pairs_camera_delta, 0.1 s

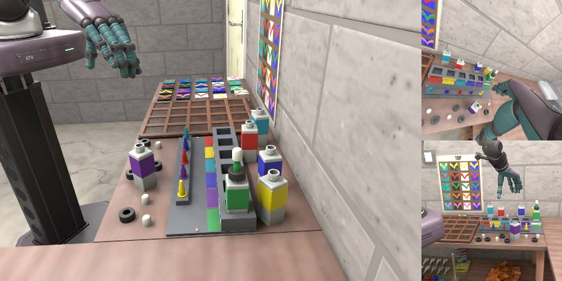R -187 -140 540, 3 88 47, 87 21 -45, 96, tips 15 -12 123, 21 106 124, 4 106 125, -13 107 122, -28 104 102. Base. Camera 370, -4 -88 -47

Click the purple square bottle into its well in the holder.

position x=+0 y=+1 z=+0 rotation rx=-0.1 ry=+0.0 rz=+0.0 | base forward=+31 left=-39 turn_left=+4.2
